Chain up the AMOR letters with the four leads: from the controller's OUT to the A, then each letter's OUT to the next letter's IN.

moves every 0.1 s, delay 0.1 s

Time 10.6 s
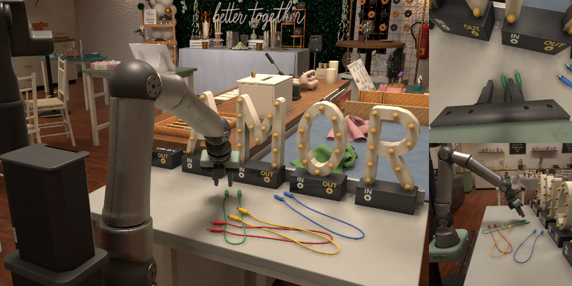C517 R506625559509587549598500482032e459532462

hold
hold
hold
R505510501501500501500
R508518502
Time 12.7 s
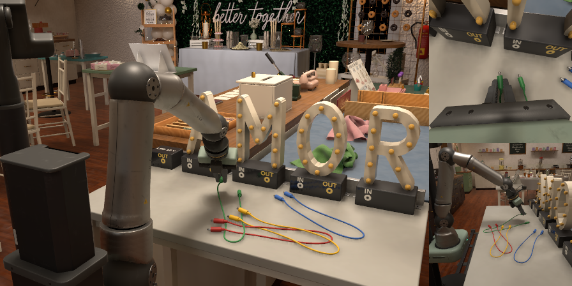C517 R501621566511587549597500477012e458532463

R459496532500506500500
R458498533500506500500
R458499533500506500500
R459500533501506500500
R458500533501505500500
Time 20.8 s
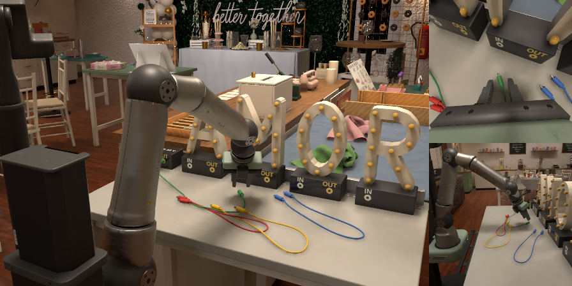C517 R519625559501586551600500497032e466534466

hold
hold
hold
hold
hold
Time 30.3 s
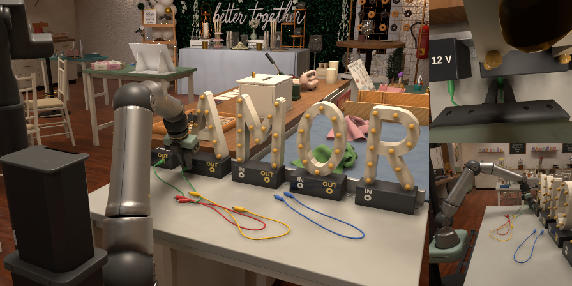C517 R475628604515594529588500452012e451549502

hold
R503499503
R500499499
R500499498
R500499498
hold
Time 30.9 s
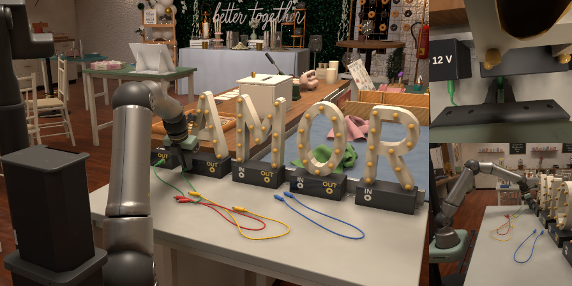C517 R475628604516593532588501452012e451548500

hold
R500499498500501500520
hold
hold
hold
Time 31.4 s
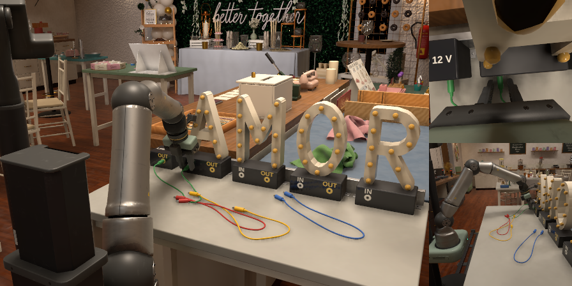C517 R475628604517593532587501452032e451548500

R499495497
R497486492500499500500
R496480487501495499500
R496481484501488499500
R499485480502484499500
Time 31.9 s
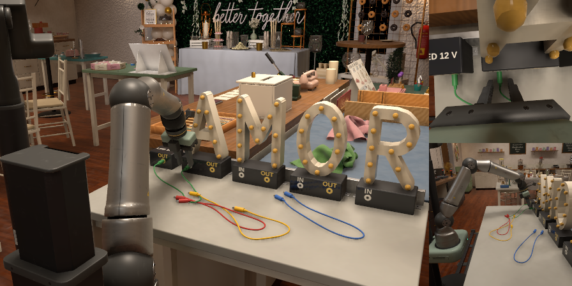C517 R474621600516593534590500457032e452543492

R503493477502483499500
R505499475502482499500
R507502475502482500500
R507502474503482500500
R507502474503482500500
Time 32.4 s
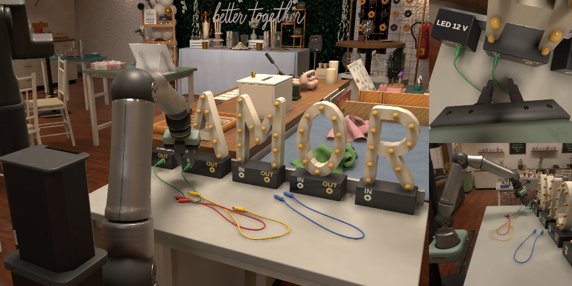C517 R476619586504591541599500489032e457536477

R507501475502482500500
R508501475502482500500
R507503474502482501500
R507505475502482501500
R507506476502482501500
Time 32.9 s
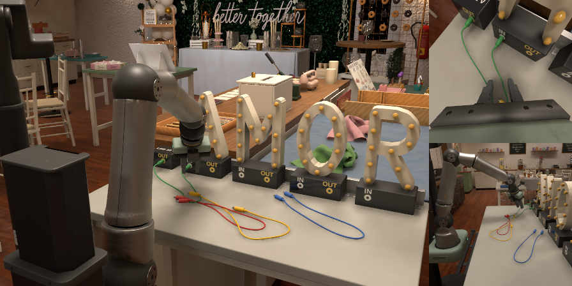C517 R480620572489589545597500524032e460533466

R507508476502482501500
R506509477502482501500
R505509480502484501500
R504506486501489500500
R502503493500495500500
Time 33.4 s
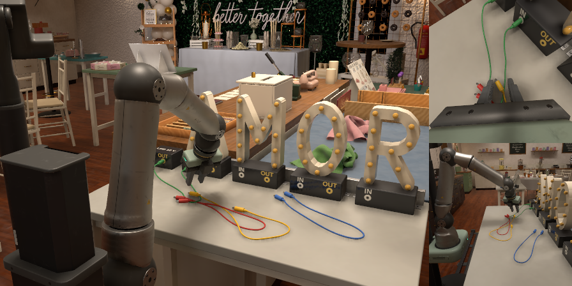C517 R483625560474587542585500553032e462533463

hold
R501500500500500500500
hold
hold
R503511502500496500506
R505520504500492500500
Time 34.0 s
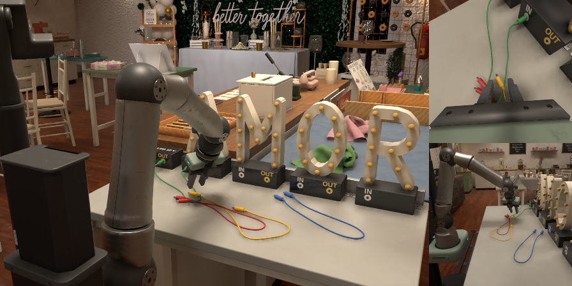C517 R484626559472587542583500556032e463534465

R504519503
R501513501
R500507500
hold
R500500499
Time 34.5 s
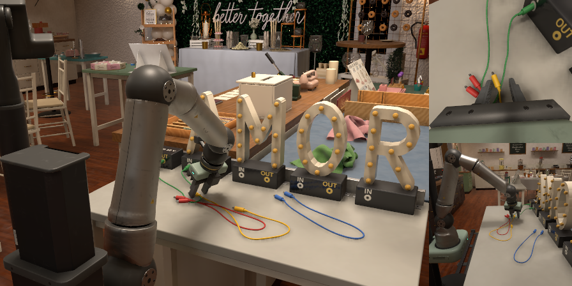C517 R485633560470587540579500561038e466535469

hold
R500500500500500500462
hold
hold
hold
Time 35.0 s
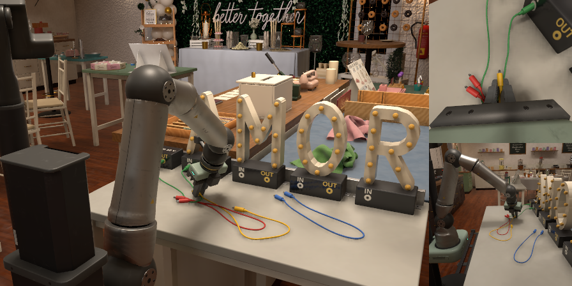C517 R485633560470587540579500561012e466535469

R500499500
R500492501500503500500
R501485502500507500500
R501482505500512500500
R501484508500517500500
R502487510500518500500
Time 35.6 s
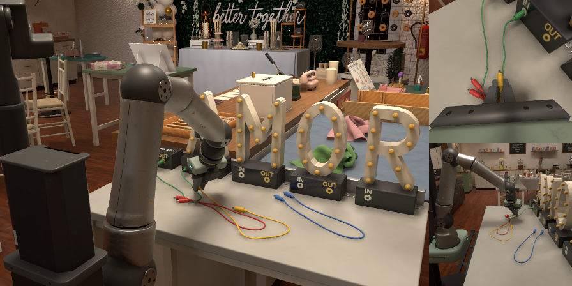C517 R485627562476587544587500549012e462533465

R503490513500518500500
R503493515500518500500
R503496516500518500500
R504498517500519500500
R503499517500519500500
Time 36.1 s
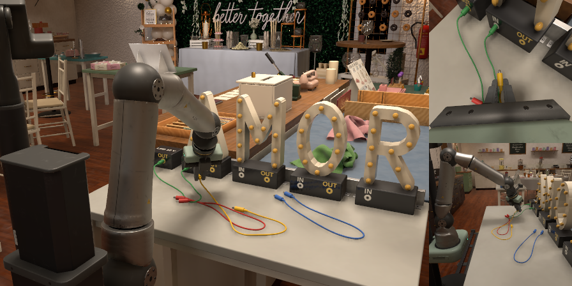C517 R487623569492587549599500516012e460533466

R503501516500518500500
R503502517500518500500
R504503517500519500500
R504503516500519500500
R504504516500518500500
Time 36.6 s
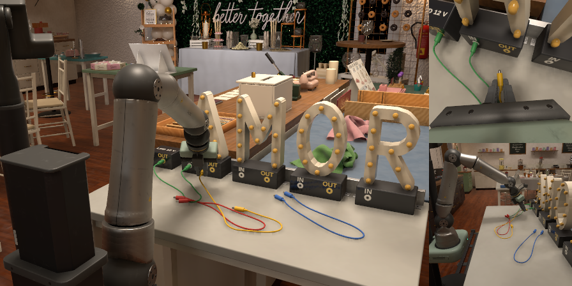C517 R489624579509587549598501480012e458535473

R504505516500518500500
R504507515500517500500
R504508512500514500500
R503505507
R501501502501502499500
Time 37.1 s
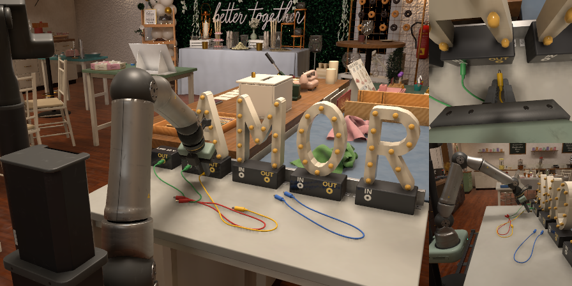C517 R491627586523587543588501452012e455538482

hold
R500500500500500500500
hold
R500501501
R502503504
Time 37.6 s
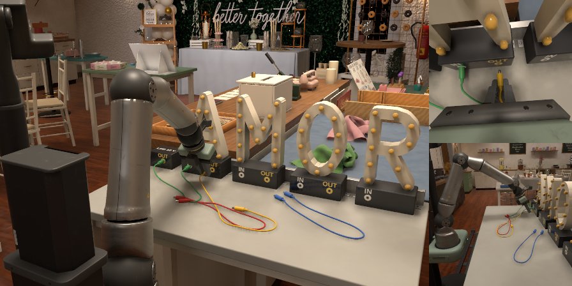C517 R492627587524587544588500452012e455538482

R504504508
R505502509
R504500508
R504500507
R504500508
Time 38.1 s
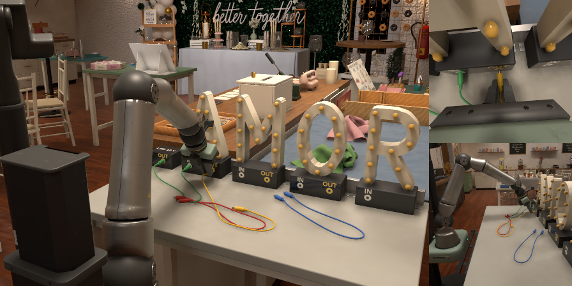C517 R493628590524587543588500452012e456540486

R506500510
R507500513
R508501515
R509501515
R508501515
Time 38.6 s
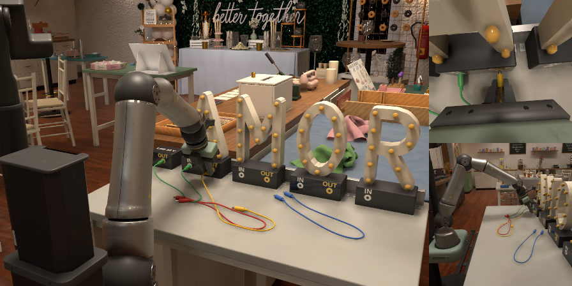C517 R494628591522589541588500452012e456541488

hold
R508501514
hold
R507501513
R503501505
R499501497
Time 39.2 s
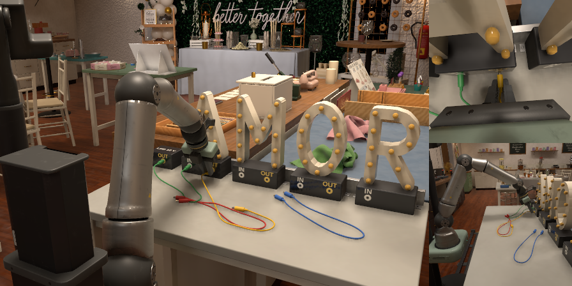C517 R494628591523588542588500452012e456541487

R495501489
R492500485
R494500490
hold
hold
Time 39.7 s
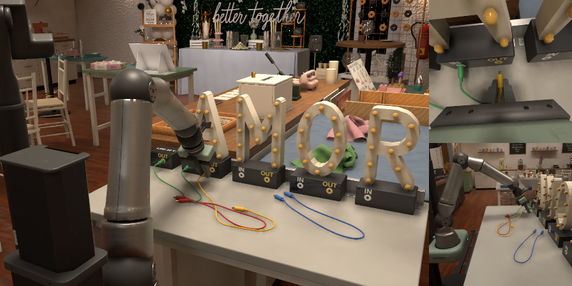C517 R491628586524587544588500452012e454538482

hold
R503498506
R506497511
R506499510
R505499508
R504500508
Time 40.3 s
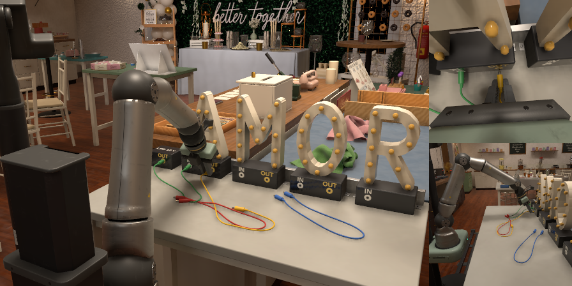C517 R493627590524587544588500452012e456540486

R504500507
R505500508
R505500508
R506500509
R506500510
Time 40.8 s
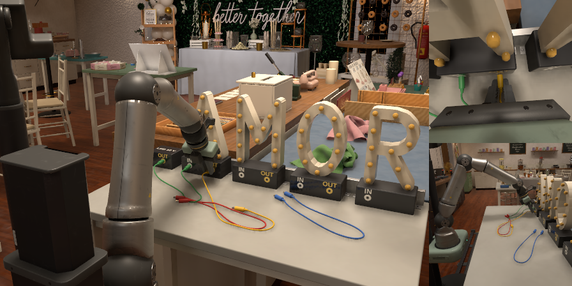C517 R494627592523588542588500452012e456541488

hold
hold
R505500507
hold
hold
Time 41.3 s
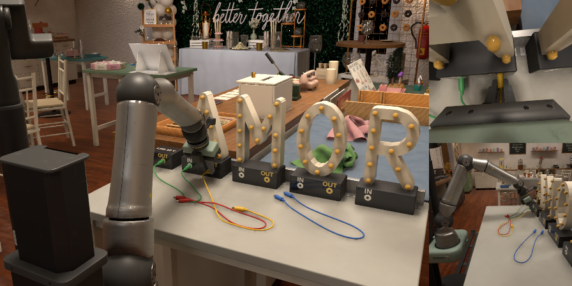C517 R495627593523588542588500452012e457541488

R502500502
R500500499
R500500498
hold
hold
R500499498499501500520
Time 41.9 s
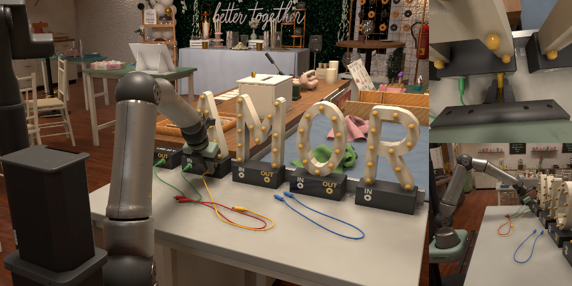C517 R495628593524586544588501452012e456541487

hold
hold
hold
R498496497
R496486492500499500500
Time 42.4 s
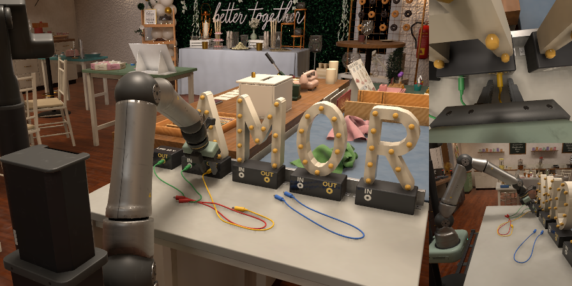C517 R494627592524587543587500451032e456540487

R497479485500495500500
R499478479500488500500
R504484474500483500500
R509494471500481500500
R513501470500481501500
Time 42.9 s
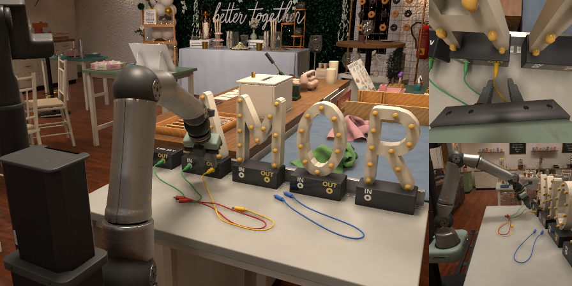C517 R495618580513587548596500473032e459535472

R514502469499482501500
R515502469499482500500
R514502470500481500500
R514502469500481500500
R514501469500481500500
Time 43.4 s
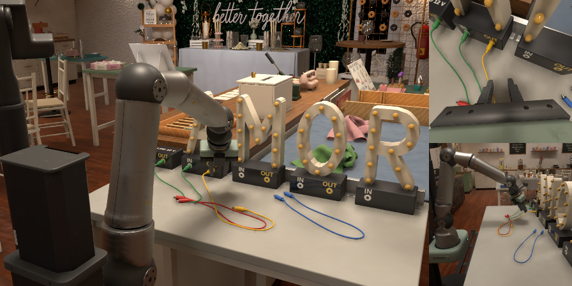C517 R503619562495587549600501508032e462533462

R515502469500481500500
R515503469499481499500
R514504469499481499500
R514505469500481500500
R514507469500482500500
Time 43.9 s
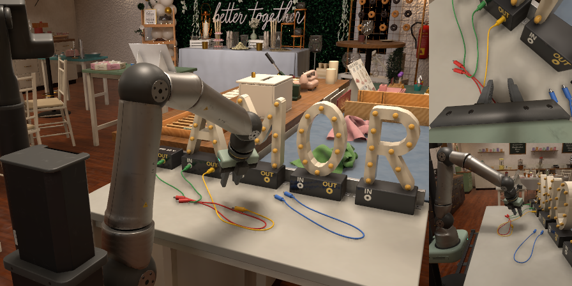C517 R511621545479587545590500543032e465533460

R514509470499482500500
R513510473499483500500
R511510477500485500500
R507507484500490500500
R503503494
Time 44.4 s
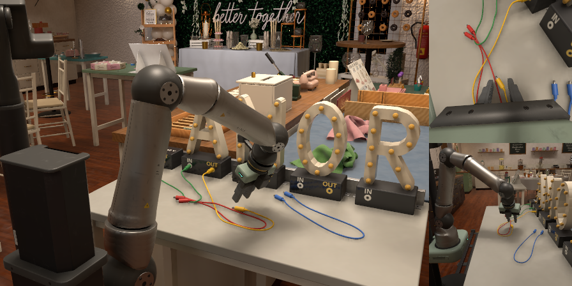C517 R517625531467587537574500567032e471534462

hold
hold
hold
R494505500500495500512
R489510500500491500500
R492514500500492500500
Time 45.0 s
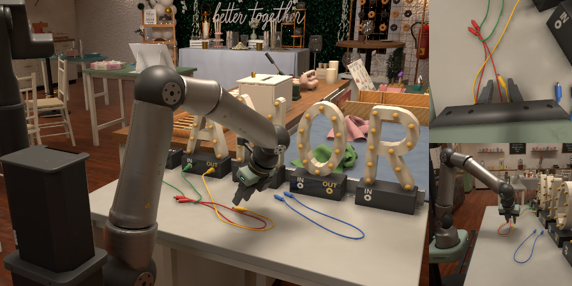C517 R515628531465587534569500572032e471535463

R497515499500495500500
R500513499e503502508
R500509499
R499505501
hold
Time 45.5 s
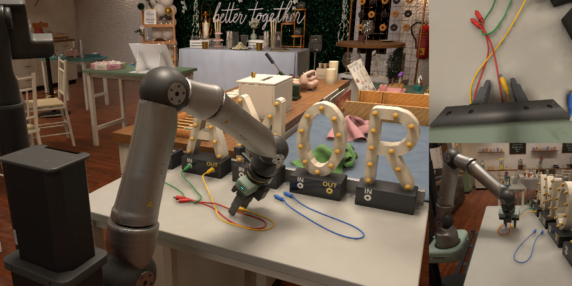C517 R514633531463587532566500575043e473535466

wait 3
R500500500500500500460
R500500500500500500460
R500500500500500500460
hold
hold
R500500500500500500462
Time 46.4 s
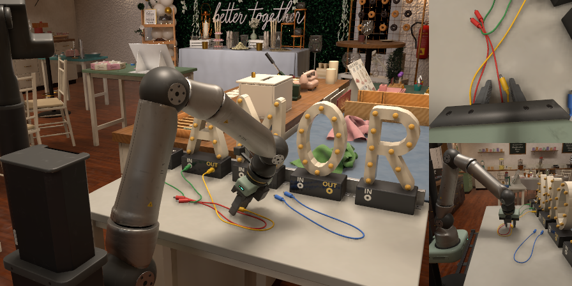C517 R514633531463587532566500575011e473535466

hold
hold
R500495500500502500500
R500485501500506500500
R500478503500511500500
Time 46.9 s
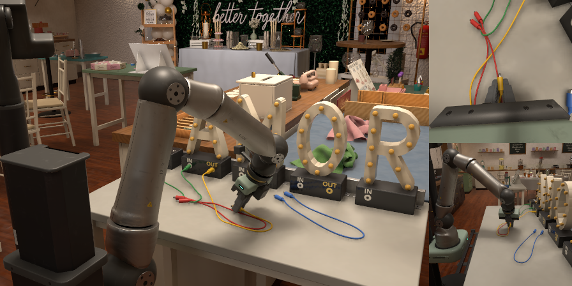C517 R514630531465587534569500572011e471535464

R500477506500515500500
R500480511500518500500
R500485517500519500500
R500490521500519500500
R501494523500519500500
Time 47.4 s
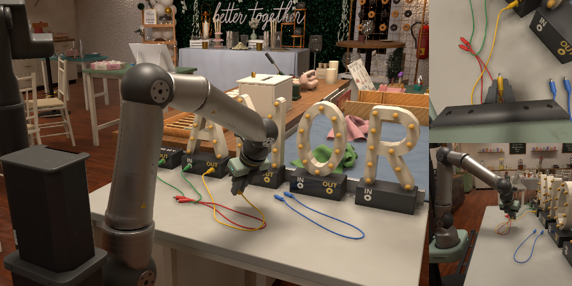C517 R514621539478587543589500545011e465533459

R500497525500519500500
R500498525500519500500
R500499524500519500500
R500500525500519500500
R500501525500519500500
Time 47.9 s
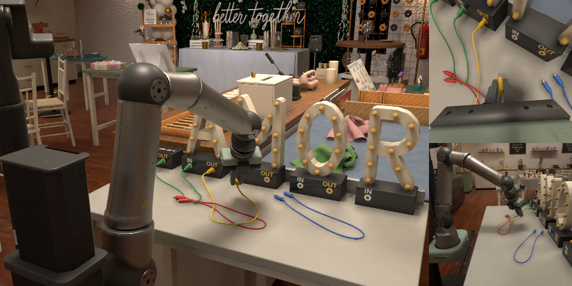C517 R514620552495587548599501510011e463533461

R500502524500519500500
R500503524500519500500
R500505524500519500500
R500507523500519500500
R501509523500519500500
